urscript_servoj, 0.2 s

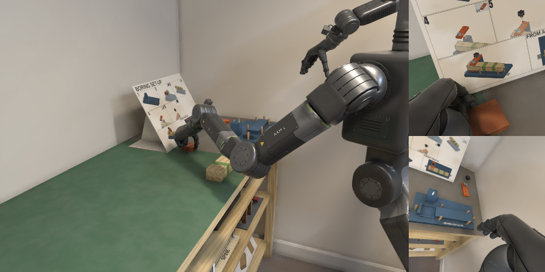R joints -12 145 32 127 101 -47 71, 397 -180 310, 0 0 -100, 100 0 0, 96, tips 15 -12 123, 21 106 124, 4 106 125, -13 107 122, -28 104 102. L joints 39 23 -19 76 20 -65 54, 650 277 23, 23 -36 -91, -84 -55 0, 28, tips 15 -16 124, 14 -75 125, 6 -44 69, -10 -40 61, -21 -40 55. Torso joints 319. Base. Camera -404 987 498, 76 -57 -32, -60 -80 0
servoj([-0.2095, 2.5354, 0.5626, 2.2159, 1.7693, -0.8215, 1.2395]) # right
rq_move(0) # right
set_thumb([0.015, -0.012, 0.123]) # right
set_index([0.021, 0.106, 0.124]) # right
set_middle([0.004, 0.106, 0.125]) # right
set_ring([-0.013, 0.107, 0.122]) # right
set_little([-0.028, 0.104, 0.102]) # right
servoj([0.6870, 0.4093, -0.3259, 1.3243, 0.3427, -1.1294, 0.9422]) # left
rq_move(180) # left
set_thumb([0.015, -0.016, 0.124]) # left
set_index([0.014, -0.075, 0.125]) # left
set_middle([0.006, -0.044, 0.069]) # left
set_ring([-0.010, -0.040, 0.061]) # left
set_little([-0.021, -0.040, 0.055]) # left
set_torso([0.319])
set_base([0.000, 0.000, 0.0000])

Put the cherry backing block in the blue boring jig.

servoj([0.7060, 0.4169, -0.3194, 1.3521, 0.3523, -1.1728, 0.9407]) # left
rq_move(219) # left
set_thumb([0.016, -0.039, 0.120]) # left
set_index([0.017, -0.052, 0.119]) # left
set_middle([0.006, -0.044, 0.067]) # left
set_ring([-0.010, -0.040, 0.059]) # left
set_little([-0.021, -0.040, 0.053]) # left
set_base([0.000, 0.000, -0.0003])
